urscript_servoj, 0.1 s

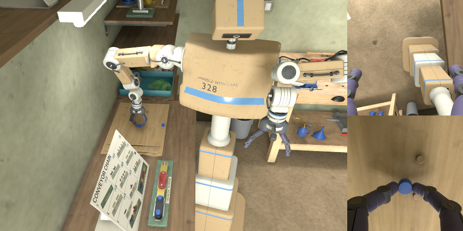R joints 8 84 -120 104 23 -19 -17, -58 -508 48, 0 0 -100, -21 98 0, 17, tips 0 -17 146, 0 17 146. L joints 126 26 -104 107 -83 32 -101, 356 200 444, 0 0 -100, 0 -100 0, 126, tips 0 75 146, 0 -74 147. Torso joints 714. Base. Camera 1121 74 1160, -75 -23 -63, -28 96 0
servoj([0.1441, 1.4722, -2.0993, 1.8234, 0.4062, -0.3347, -0.2958]) # right
rq_move(220) # right
set_thumb([0.000, -0.017, 0.146]) # right
set_index([0.000, 0.017, 0.146]) # right
servoj([2.2073, 0.4477, -1.8117, 1.8669, -1.4512, 0.5577, -1.7585]) # left
rq_move(0) # left
set_thumb([0.000, 0.075, 0.146]) # left
set_index([0.000, -0.074, 0.147]) # left
set_torso([0.714])
set_base([0.000, 0.000, 0.0000])

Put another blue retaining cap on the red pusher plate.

servoj([0.1874, 1.6184, -2.0540, 2.0198, 0.3225, -0.3839, -0.3572]) # right
rq_move(249) # right
set_thumb([0.000, -0.013, 0.144]) # right
set_index([0.000, 0.009, 0.144]) # right
servoj([2.2069, 0.4487, -1.8122, 1.8667, -1.4510, 0.5574, -1.7597]) # left
set_base([0.000, 0.000, 0.0001])
